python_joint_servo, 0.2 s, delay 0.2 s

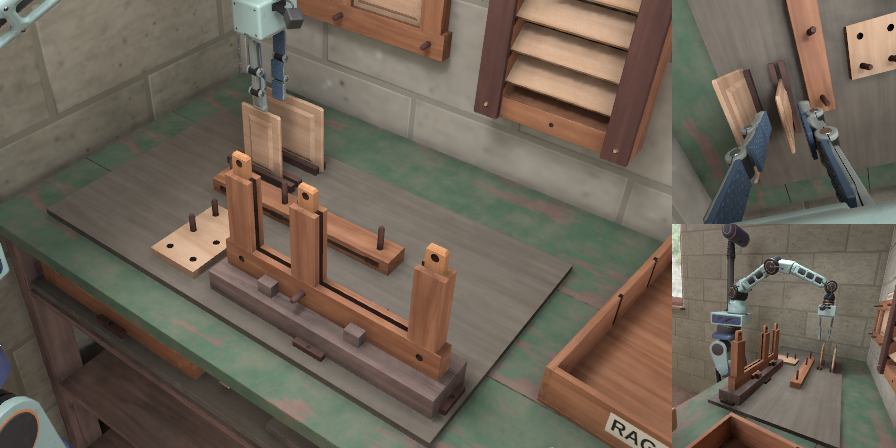R joints 37 57 32 61 -29 68 -80, 628 -241 201, 1 -1 -100, -95 30 -1, 36. Torso joints 440. Base. Camera -476 -742 878, 74 25 -62, 33 -94 2
arm.servo_j([0.649, 1.000, 0.551, 1.073, -0.505, 1.183, -1.390])
arm.gripper.move(0.036)
torso.move(0.440)
base.move(0.000, 0.000, 0.000)

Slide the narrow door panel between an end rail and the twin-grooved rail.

arm.servo_j([0.597, 1.034, 0.547, 1.027, -0.495, 1.204, -1.353])
